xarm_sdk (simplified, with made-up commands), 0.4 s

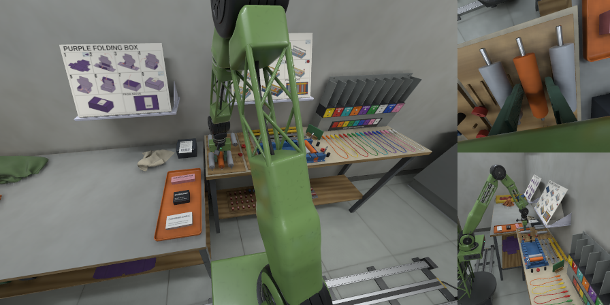R 652 136 11, 0 0 -100, 1 100 0, 42. Base. Camera 23 182 627, 74 -11 -66, -15 -99 0
arm.set_servo_cartesian([651.6, 135.9, 10.8, -180.0, 0.1, 179.2])
arm.set_gripper_position(342)
base.move(0.0, 0.0, 0.0)

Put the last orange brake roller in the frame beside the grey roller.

arm.set_servo_cartesian([651.5, 135.9, 11.1, -180.0, 0.1, 179.2])
arm.set_gripper_position(179)
base.move(0.0, -0.2, 0.0)
